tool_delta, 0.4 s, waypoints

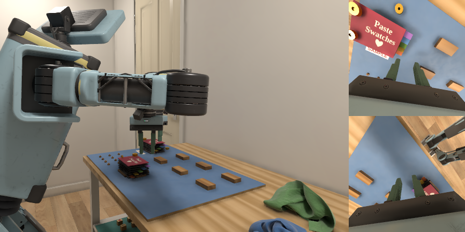R -94 216 842, 0 100 0, -100 0 -1, 28. L -89 258 1255, -1 100 1, 72 1 -70, 36. Base. Camera 358, 0 11 99, 100 -1 0

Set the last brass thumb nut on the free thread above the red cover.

R500500500 L616453517501501463500
